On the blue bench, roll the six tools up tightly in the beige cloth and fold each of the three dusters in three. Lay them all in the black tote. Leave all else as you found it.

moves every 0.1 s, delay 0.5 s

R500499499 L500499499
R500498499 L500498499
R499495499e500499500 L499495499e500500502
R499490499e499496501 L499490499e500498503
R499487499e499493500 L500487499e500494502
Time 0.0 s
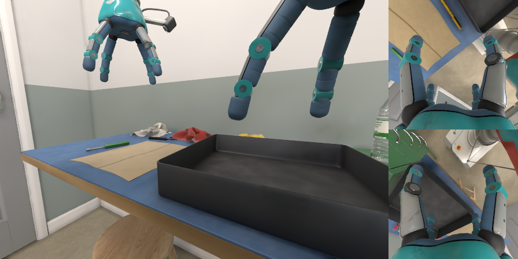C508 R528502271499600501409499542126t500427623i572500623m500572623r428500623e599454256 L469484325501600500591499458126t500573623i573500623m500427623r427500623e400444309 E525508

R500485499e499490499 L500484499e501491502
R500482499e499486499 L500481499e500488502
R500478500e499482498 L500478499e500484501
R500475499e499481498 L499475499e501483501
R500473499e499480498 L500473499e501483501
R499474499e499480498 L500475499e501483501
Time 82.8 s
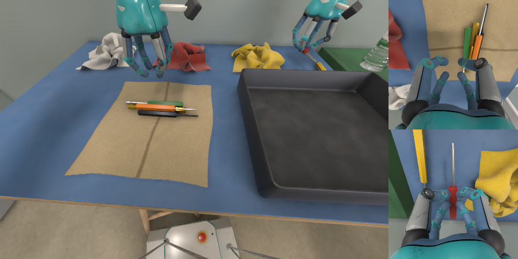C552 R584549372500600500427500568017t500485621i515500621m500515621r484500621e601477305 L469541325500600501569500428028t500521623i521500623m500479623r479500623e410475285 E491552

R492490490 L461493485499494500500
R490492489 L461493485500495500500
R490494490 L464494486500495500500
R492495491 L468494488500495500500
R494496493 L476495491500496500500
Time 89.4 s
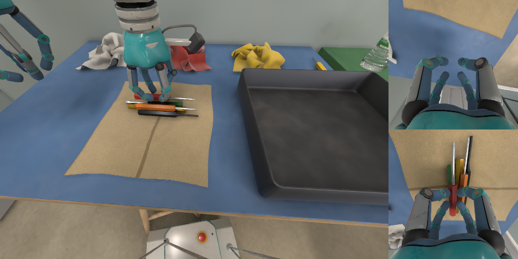C552 R478555318500600500425500433023t500482621i518500622m500518622r481500621e547482307 L427535308500600500583500445029t500521623i521500623m500479623r479500623e373468262 E491552

R501493499t500495501i505500501m500505501r495500501
R501483499t500495500i505500500
R503472500i504500500e505481505
R508462501m500502500r498500500
R513464503500502500500
R518478504500508500500
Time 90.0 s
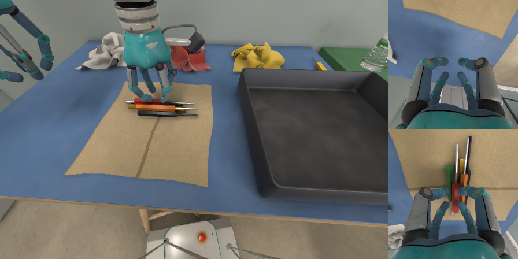C552 R479554318500600500425500433031t500478623i522500623m500522623r478500623e547481307 L427535308500600500583500445029t500521623i521500623m500479623r479500623e373468262 E491552

R525490507500513499500
R534496510500515499500
R540497511500516500500
R542496511500517500500
R542496512500517500500
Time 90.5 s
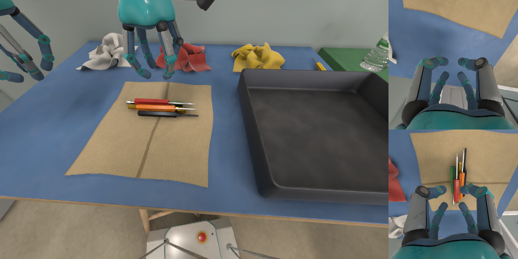C552 R486538325500600500419500442038t500474623i526500623m500525623r474500623e554472314 L427535315500600500582500443029t500521623i521500623m500479623r479500623e372468269 E491552

R542497512500516500500e539495497
R542496512500516500500e538494495
R542496511500517499500e534493494
R542496511500517499500
R542496512500516500500
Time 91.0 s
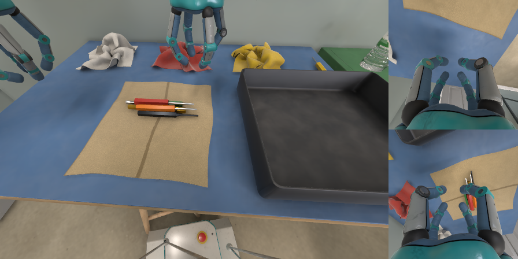C552 R505537326500600500406500465038t500474623i526500623m500525623r474500623e574471312 L427535308500600500583500445029t500521623i521500623m500479623r479500623e373468262 E491552

R542496512500516500500
R542497511500517500500
R541497511500517500500
R542497512500517500500
R542496512500517500500
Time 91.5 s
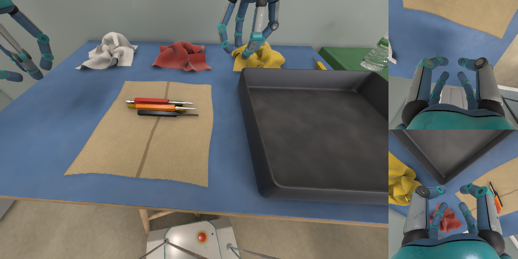C552 R529535333500600500400500496038t500474623i526500623m500526623r474500623e594467309 L427534308500600500583500445029t500521623i521500623m500479623r479500623e373468262 E491552

R541496511500516500500e522492486
R538497510500516499500
R534497510500516499500
R535499511500514500500
R540500513500512500500
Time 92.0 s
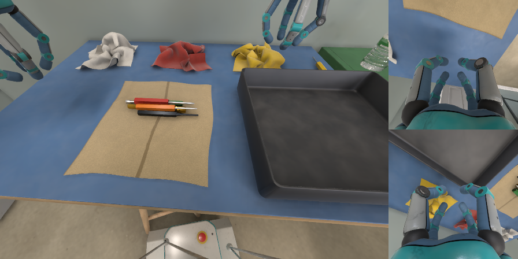C552 R552534340500600500404500528038t500474623i526500623m500526623r474500623e610465301 L427534308500600500583500445029t500521623i521500623m500479623r479500623e373468262 E491552

R544501514500512500500
R546502515500513500500
R545502515500514500500
R544502515500514500500
R537506513500512500500e502501498
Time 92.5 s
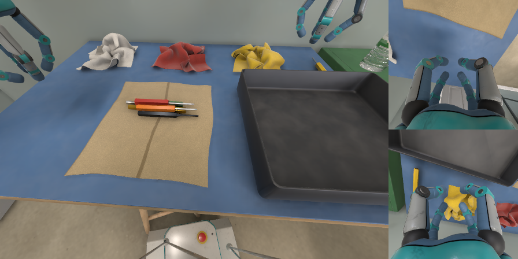C552 R573534347500600500416500554038t500474623i526500623m500526623r474500623e619464295 L427535308500600500583500445029t500521623i521500623m500479623r479500623e373468262 E491552

R527514509500508500500
R515518505501504500500
R505519501
R501513500
R500505499
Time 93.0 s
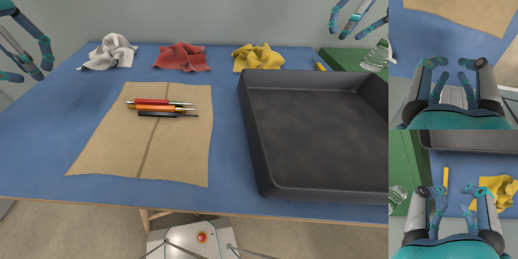C552 R597537356500600499432500573038t500474623i526500623m500526623r474500623e623465292 L427535308500600500583500445029t500521623i521500623m500479623r479500623e373468262 E491552

hold
hold
hold
R499502500500501500500t500502499i497500499m500496499r504500499
R499506500t500506498i491500497m500491497r509500497
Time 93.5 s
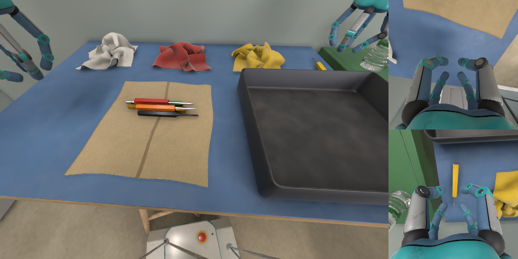C552 R601545357500600500434500575038t500474623i526500623m500526623r474500623e622468292 L427535308500600500583500445029t500521623i521500623m500479623r479500623e373468262 E491552

R499511501t500502499i497500499m500497499r503500499
R498514501t500499501i502500501m500502501r498500501
R498515501500501500500
R498515501
R499514501
R499514500m500501500
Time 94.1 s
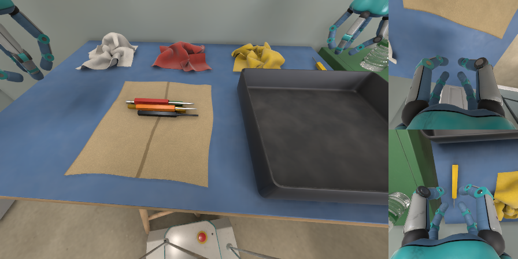C552 R601548358500600500435500576029t500478622i520500621m500520622r480500621e621470293 L427535308500600500583500445029t500521623i521500623m500479623r479500623e373468262 E491552

R500514499
R500512499
R500509499
R500506499
hold
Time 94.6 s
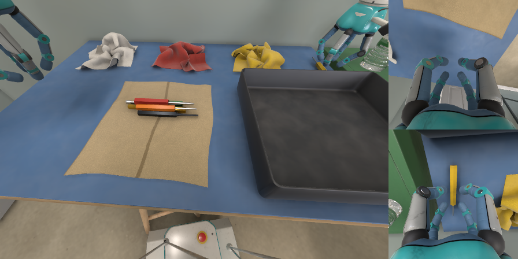C552 R600557359500600500436500576036t500475623i525500623m500524623r476500623e619476295 L427535308500600500583500445029t500521623i521500623m500479623r479500623e373468262 E491552

hold
hold
Rt500505500i495500500m500495500r505500500
hold
Rt500505500i495500500m500495500r505500500
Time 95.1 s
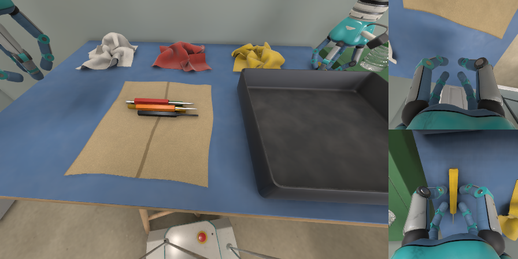C552 R600562358500600500435500576036t500475623i525500623m500525623r476500623e618479295 L427535308500600500583500445029t500521623i521500623m500479623r479500623e373468262 E491552

Rt500505500i495500500m500495500r505500500
Rt500505500i495500500m500495500r505500500
Rt500505500i495500500m500495500r506500500
Rt500503499i495500498m500494498r506500498
Rt500505497i491500495m500490495r509500495
Rt500505497
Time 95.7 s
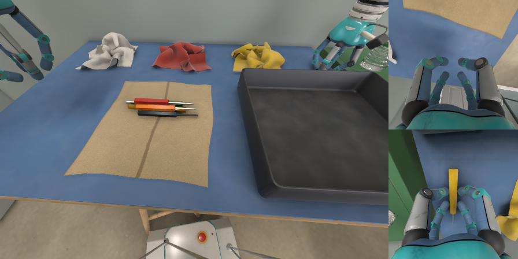C552 R600562358500600500435500576025t500481623i520500623m500519623r481500623e618479295 L427535308500600500583500445029t500521623i521500623m500479623r479500623e373468262 E491552

Ri494500497m500492496
Rm500494497r506500497
hold
Rr505500498
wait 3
R500498499
R501496499
R501493500
R500491500t500504498i494500497m500494497r507500497
R500491500t500505497i492500496m500492496r508500496
R500492500t500506497i491500496m500491496r509500496
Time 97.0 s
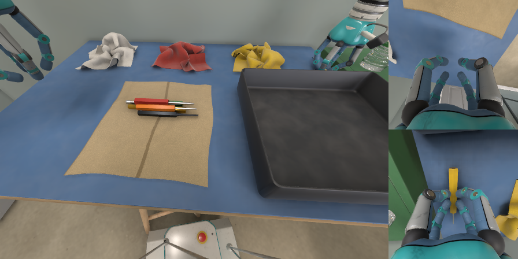C552 R601562360500600500437500578017t500485622i515500622m500515622r485500622e617479296 L427535314500600500582500443029t500521623i521500623m500479623r479500623e372468269 E491552

R500494499t500506497i490500495m500490495r510500495
R500495499t500507497i488500494m500488494r512500494
Rt500507496i487500493m500487493r513500493
Rt500508496i486500493m500486493r514500493
Rt500509496i485500492m500485492r515500492
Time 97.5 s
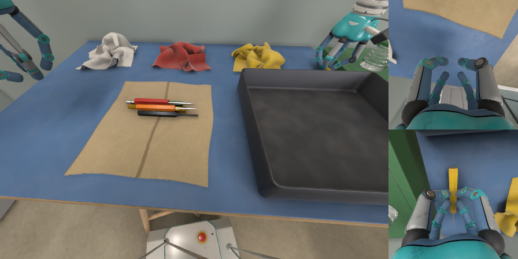C552 R600558359500600500435500576016t500486622i515500622m500515622r485500622e618477295 L427535308500600500583500445029t500521623i521500623m500479623r479500623e373468262 E491552

Rt500509495i484500491m500483491r516500491
R500497499t500510495i483500490m500482490r518500490
R499488499t500511494i481500489m500481489r519500489
R499478499i480500488m500480488r520500488
R498466499t500512493i479500487m500479487r521500487e505481499
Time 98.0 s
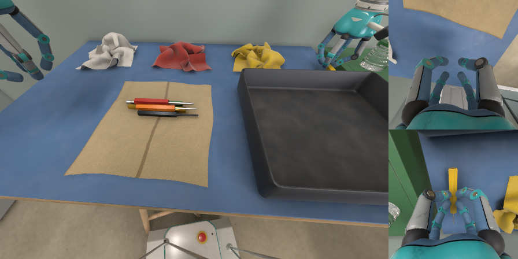C552 R600557359500600500436500576015t500487621i515500622m500515622r486500622e619476295 L427535308500600500583500445029t500521623i521500623m500479623r479500623e373468262 E491552

R495459498t500513492i478500486m500478486r522500486e505476498
R488463496500497500500t500514492i477500485m500477485r523500485
R481473493500494500500t500514491i476500484m500476484r524500484
R477485492500490500500
R475494491500485500500
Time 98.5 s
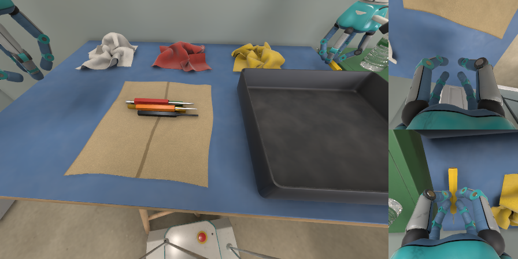C552 R599551358500600500436500576014t500487621i514500622m500515622r486500622e620471294 L427535308500600500583500445029t500521623i521500623m500479623r479500623e373468262 E491552

R471497489500483500500
R468498488500483500500
R466498488500483500500
R466498488500483500500
R466498488500483500500
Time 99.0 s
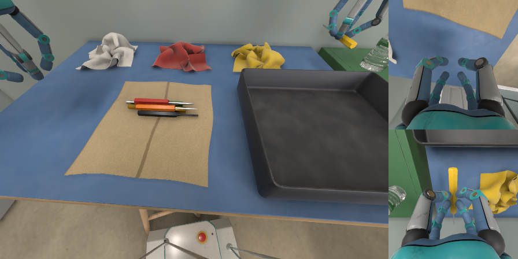C552 R591537358500600500429500570014t500487621i514500622m500514622r486500622e621465295 L427535315500600500582500443029t500521623i521500623m500479623r479500623e372468269 E491552

R467498487500483500500e488497509
R467498487500483500500e488499509
R467498488500483500500e487502509
R466499487500484500500t500514492i476500483m500475483e485503510
R466496488500484501500
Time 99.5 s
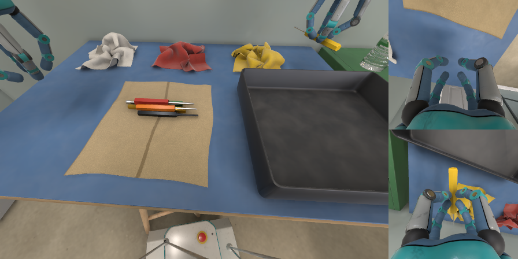C552 R570537349500600500407500538014t500487621i514500622m500514622r486500622e617466297 L427535308500600500583500445029t500521623i521500623m500479623r479500623e373468262 E491552

R467499487500483500500
R467497488500483500500
R466498487500483500500
R466498488500484501500
R467498488500484501500
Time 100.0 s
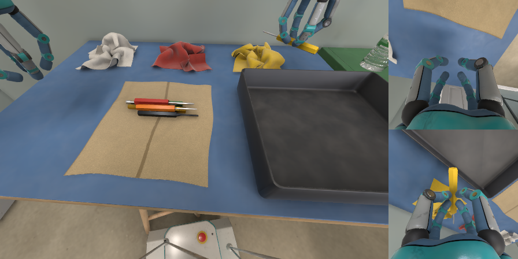C552 R551537342500600500400500506014t500487621i514500622m500514622r486500622e609466302 L427535308500600500583500445029t500521623i521500623m500479623r479500623e373468262 E491552

R467499487500485500500
R463500486500488500500e470502510
R459501485500490500500e468502509
R457501484501490500500e465503508
R458502484501490500500
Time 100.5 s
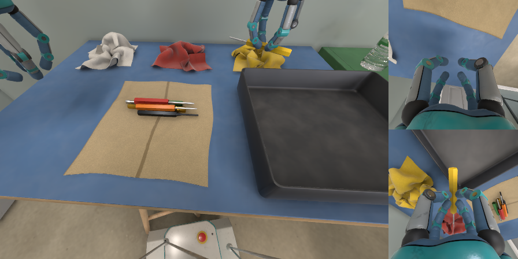C552 R534536336500600500403500478014t500487621i514500622m500514622r486500622e597468308 L427534308500600500583500445029t500521623i521500623m500479623r479500623e373468262 E491552

R458501484500491500500
R458501483500491500500
R458501484500490501500
R458502484500490501500
R459502484500490500500t500513493i475501483r524501484
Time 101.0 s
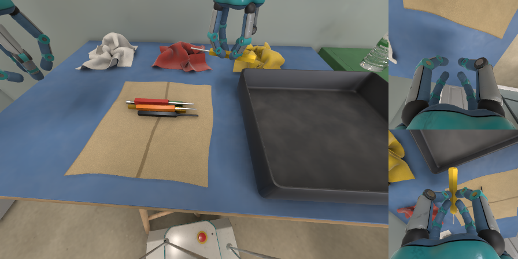C552 R510538327500600500411500454014t500487621i514500622m500514622r486500622e579470312 L427535308500600500583500445029t500521623i521500623m500479623r479500623e373468262 E491552

R462503485500490500500
R471511489500493501500
R482519493500497501500
R492521496500499500500e488509496
R497517498e494507497
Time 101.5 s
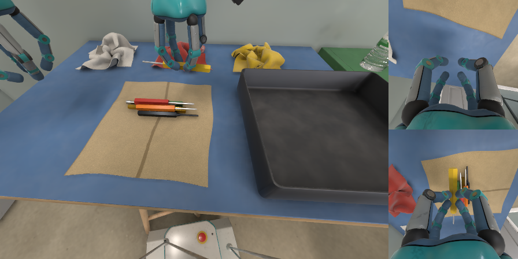C552 R489539320500600500420500440014t500487621i514500622m500514622r486500622e557473311 L427535308500600500583500445029t500521623i521500623m500479623r479500623e373468262 E491552

R500508499
hold
R501499499i475501483r524501484
R500499499i475501483r524501484
Ri475501483r524501484
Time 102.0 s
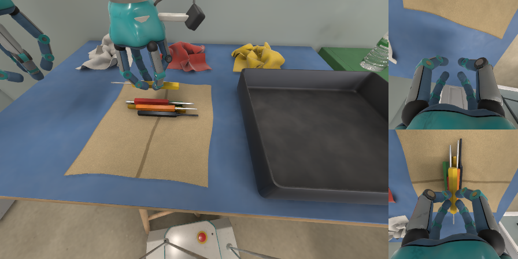C552 R477548315500600500426500433014t500487621i514500622m500514622r486500622e547478308 L427535308500600500583500445029t500521623i521500623m500479623r479500623e373468262 E491552

R500500499i475501483r524501484
R500501499i475501483r524501484
R501502499i475501483r524501484
R501503500i475501483r524501484
R501504500i475501483r524501484
R501504499i475501482r524501484
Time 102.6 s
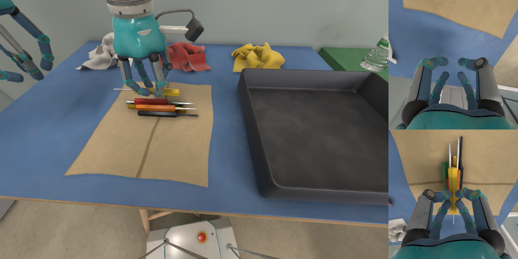C552 R478549315500600500425500433014t500487621i514500622m500514622r486500622e547479308 L427535308500600500583500445029t500521623i521500623m500479623r479500623e373468262 E491552

R501504499i475501482r524501484
R501503499i475501482r524502484
R501502499i475501482r524502484
R501501499i475502482r524502484
Ri475502482r524502484
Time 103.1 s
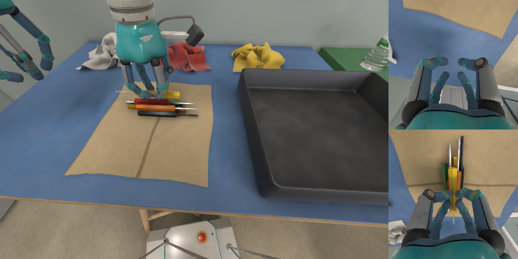C552 R478552315500600500426500433014t500487621i514500622m500514622r486500622e547480308 L427535308500600500583500445029t500521623i521500623m500479623r479500623e373468262 E491552

Ri475502482r524502484
Ri475502482r524502484
Ri475502482r524502484
Rt500510495i480501488m500480488r519501489
Rt500503499i493501497m500493497r507501497
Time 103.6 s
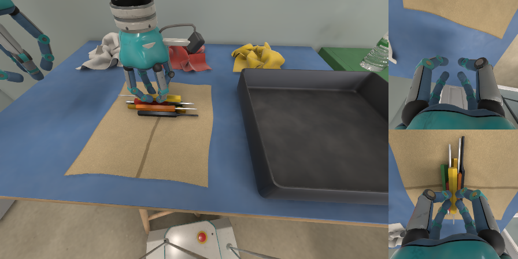C552 R478554315500600500426500433014t500487621i514500622m500514622r486500622e547481307 L427535308500600500583500445029t500521623i521500623m500479623r479500623e373468262 E491552

Rt500499500i501500500m500501500r499500500
Rt500498500i502500500m500502500r498500500
Rt500497500i503500500m500503500r497500500
Rt500497500i503500500m500503500r497500500
hold
R500499499t500498500i503500500m500503500r497500500
Rt500497501r497500501
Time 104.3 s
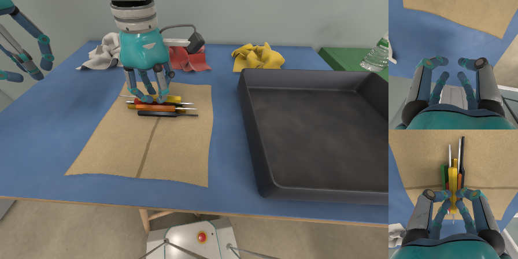C552 R478554315500600500426500433017t500485622i516500622m500516622r485500622e547481307 L427535308500600500583500445029t500521623i521500623m500479623r479500623e373468262 E491552

Rt500497501i503500501m500502501
Rt500497501m500502501r498500501
hold
hold
R500490499t500492500i508500500m500508500r491500500
R501481500
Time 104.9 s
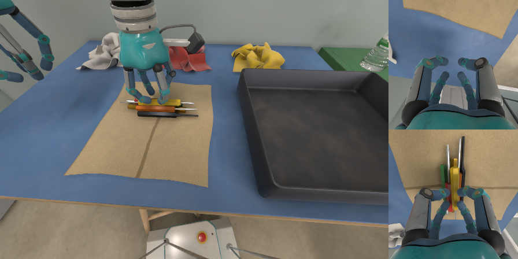C552 R478554315500600500426500433028t500479623i521500623m500521623r479500623e547481307 L427535308500600500583500445029t500521623i521500623m500479623r479500623e373468262 E491552

R507474503r493500500
R514472507
R523478513
R528486516
R529490516
R526492514e525492503
R520494511e518492502
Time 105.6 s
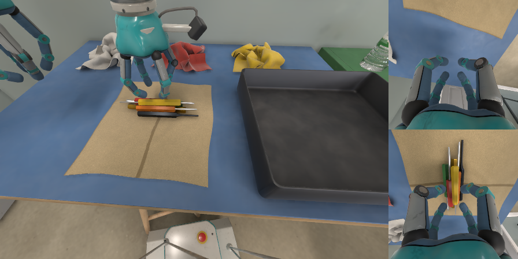C552 R480546316500600500425500433043t500471623i528500623m500528623r472500623e551476310 L427535308500600500583500445029t500521623i521500623m500479623r479500623e373468262 E491552

R515495508
R508496503
R502498500
hold
hold
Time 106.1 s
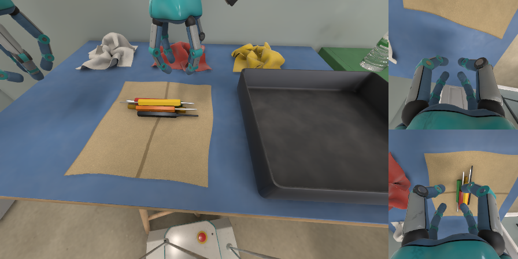C552 R494539325500600500425500433045t500471623i529500623m500529623r471500623e564471312 L427535308500600500583500445029t500521623i521500623m500479623r479500623e373468262 E491552

Lm500499500
Lt500507503i511500503m500492502r489500503
Lt500524505i537500504m500476504r466500505
Lt500538503i556500496m500460502r443500497
Lt500542498i561500484m500457498r444500488
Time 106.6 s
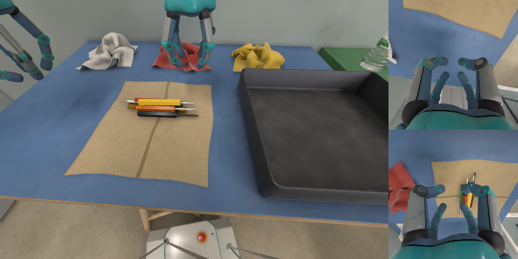C552 R497539327500600500425500433045t500471623i529500623m500529623r471500623e566471312 L427535308500600500583500445029t500521623i521500623m500479623r479500623e373468262 E491552

Lt500529495m500469495r460500485
Lt500516496m500483496r479500488
Li510500492r489500492
Lr492500494
Ri501500500m500501500r499500500 Lr493500495
Rt500493502i510500502m500507502r490500502
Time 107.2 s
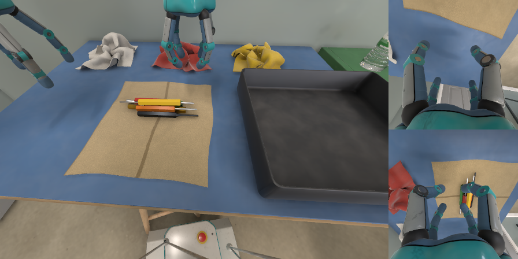C552 R497539327500600500425500433045t500471623i529500623m500529623r471500623e566471312 L427535308500600500583500445111t500563626i580500620m500438626r423500622e373468262 E491552

Rt500479505i531500502m500520504r469500502
Rt500469503i553500494m500534502r447500494
Rt500466498i555500484m500536498r445500484
Rt500476496m500526496 Lr498500498
Rt500486496
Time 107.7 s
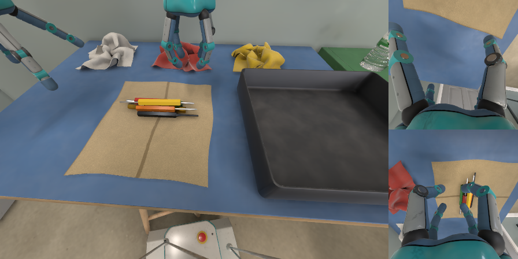C552 R497539327500600500425500433047t500470623i531500624m500530624r469500624e566471312 L427535308500600500583500445126t500573623i596500609m500427623r404500609e373468262 E491552

Ri509500493r491500493
hold
Rt500499500r498500499
Rt500505501m500496500r499500499 L501499500t500495500m500504500r499500499
R501498500500502500500t500514501m500488500 L503499502500499500500t500488500m500512500
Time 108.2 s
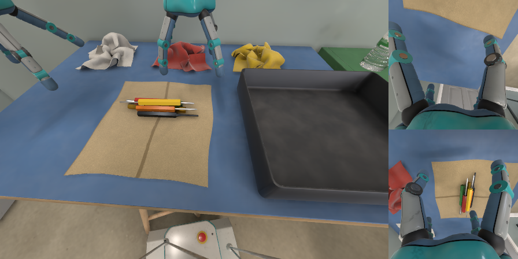C552 R497539327500600500425500433125t500431624i590500613m500569624r410500613e566471312 L427535308500600500583500445126t500573623i596500609m500427623r405500610e373468262 E491552

R501498502500504500500 L506499505500497500500t500488500
R502499503500507500500t500509499m500490499 L509499509500495500500t500490499m500510499
R502499503500509500500t500506499m500490499 L512499513500494500500t500493499m500510499
R503498503501510500500m500489500 L513500514500493500500t500495500m500511500r498500498
R503498503501510500500t500505500m500488500 L513500513500493500500t500495500m500512500
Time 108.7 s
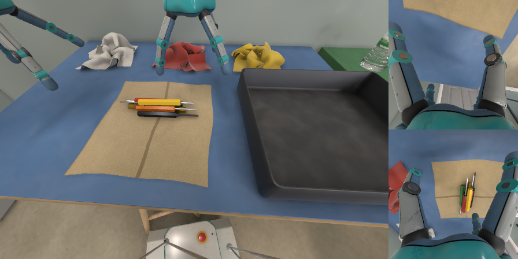C552 R497539327500600500425500434121t500433624i596500608m500567624r404500609e566471312 L427535309500600500584500445122t500568624i596500609m500432624r405500610e374468262 E491552

R502499504500509500500t500506500m500488500 L513500513500493501500t500494500m500512500
R502499504500509500500t500508500m500488500 L513499514501493501500t500493500m500512500
R503499503500510500500t500508500m500488500 L513499514501493500500t500492500m500512500
R503498503500510500500t500508500m500488500 L513500513500493500500t500492500m500512500
R502498503500509500500t500507500m500488500 L513500513500493500500t500492500m500512500
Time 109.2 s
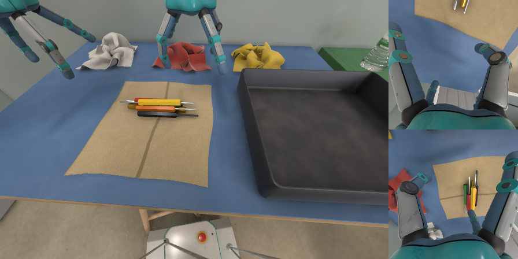C552 R498538329500600500416500446094t500445623i596500608m500552623r404500608e567471312 L433535315500600500589499454095t500556623i596500609m500447623r406500610e380470269 E491552

R502499504500509500500t500509500m500495500 L513500513501494500500t500492500m500511500
R503499504500510500500t500512500m500495500 L513499513501494500500t500488500m500505500
R503498503500510500500t500512500m500496500 L513499514500493500500t500488500m500504500
R502498503500509500500t500504500m500498500 L513500514500493500500m500501500
R502499503500509500500t500505498i500500501m500488497r500500501 L512500513501493500500t500496499i499500501m500510497r499500499
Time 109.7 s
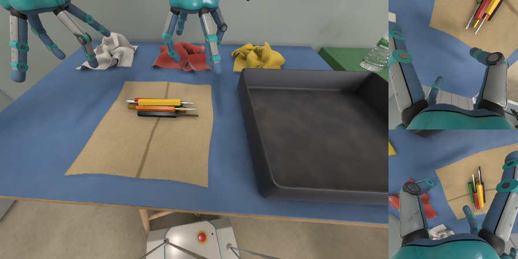C552 R499538331500600500407500462066t500456623i596500608m500535623r404500608e568471312 L440536323500600499594500467067t500545623i596500609m500464623r406500611e389471275 E491552

R502500502500510500500t500504500i501500500m500499500 L512499513501493500500t500497500i501500500m500501500r498500498
R502500502500510499500t500507498i499500501m500492497r501500501 L512499512500493500500t500494498i499500501m500508497
R502499503500509499500t500513496i495500504m500484493r505500504 L510500510500492500500t500487496i497500503m500515494r501500500
R501500502500509500500t500501500i499500500m500501500r500500499 L508501507501492500500t500499501i500500499m500497501r497500497
R501500501501510500500t500497502i502500498m500508503r498500499 L508505507i502500498r498500498
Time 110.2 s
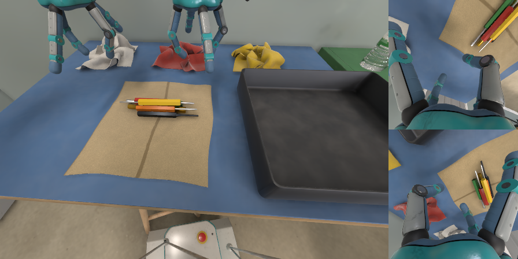C552 R501539334500600500402500480046t500469623i596500608m500528623r404500608e568472312 L447537331500600500598500479044t500530623i596500609m500473623r406500611e398473281 E491552

R502501502501509500500 L509509508500499500500r498500498
R503507504500506500500 L507513506r498500498
R503514504500504500500 L505516502t500501500r498500498
R501516502i502500498e498507499 L503516500
R500515500e497506499 L502514499m500499500
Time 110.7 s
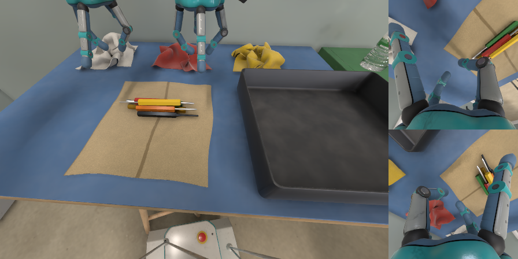C552 R501539335500600500400500498026t500478621i591500613m500517620r406500610e568473312 L452538337500600500600500493027t500522622i594500611m500482621r408500612e406474284 E491552

R500512500 L501510499r496500497
R500508499i502500498 L500507499
R500504499i502500498 L501503499
Lr497500497
Lr497500497
